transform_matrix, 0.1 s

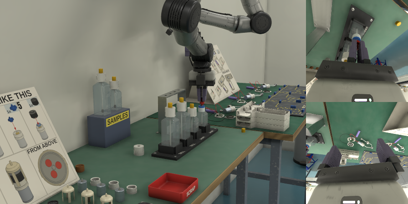R 196 -193 282, 0 0 -100, 0 -100 0, 94. L 127 148 142, 0 0 -100, -100 9 0, 7. Base. Camera 65 1759 479, 15 -96 -21, -99 -15 -2
right matrix: 1.000 0.000 0.000 0.196 0.000 -1.000 -0.001 -0.193 0.000 0.001 -1.000 0.282; gripper: 0.094
left matrix: -0.089 -0.996 -0.001 0.127 -0.996 0.089 0.003 0.148 -0.003 0.001 -1.000 0.142; gripper: 0.007
base: 0.000 0.000 0.000

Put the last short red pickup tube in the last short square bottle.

right matrix: 1.000 0.000 0.000 0.196 0.000 -1.000 0.000 -0.193 0.000 0.000 -1.000 0.282
left matrix: -0.089 -0.996 0.000 0.128 -0.996 0.089 0.000 0.148 0.000 0.000 -1.000 0.134; gripper: 0.000
